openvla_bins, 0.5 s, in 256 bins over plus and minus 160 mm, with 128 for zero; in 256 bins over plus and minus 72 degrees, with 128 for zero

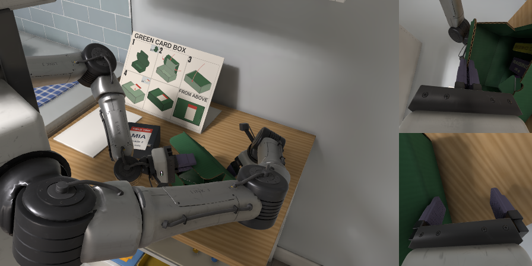R 143 111 1135, -31 47 83, 82 -31 48, 94. L -24 78 970, 97 -15 20, -1 76 64, 2. Base. Camera 838, 7 -79 -62

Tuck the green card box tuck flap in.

128 128 128 128 128 128 255 133 139 143 148 147 106 44 128 128 128
